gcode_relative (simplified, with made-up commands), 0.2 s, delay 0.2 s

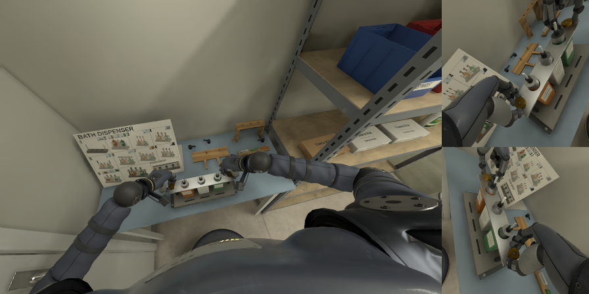R 391 -119 137, 0 -1 -100, 73 68 -1, 25, tips 16 26 124, 24 65 126, 6 66 125, -10 40 66, -22 39 59. L 398 148 138, 0 0 -100, -86 51 0, 14, tips 15 -33 124, 24 -66 126, 6 -57 124, -10 -43 56, -22 -42 51. Base. Camera 121 -16 764, 56 -13 -82, -23 -97 0

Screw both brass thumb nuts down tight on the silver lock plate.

T1 G91 G1 X0.3 Y0.1 Z-0.4 A-0.2 B0.3 C-17.6 S6.3
T1 M100 (thumb) 0.4 9.1 -2.9
T1 M100 (index) -0.6 -4.3 -1.6
T1 M100 (middle) 0.0 -4.4 -2.1
T1 M100 (ring) 0.0 0.0 -1.5
T1 M100 (little) 0.8 0.0 -3.0
T2 G91 G1 X0.0 Y0.0 Z0.0 A0.0 B0.0 C0.0 S0.2
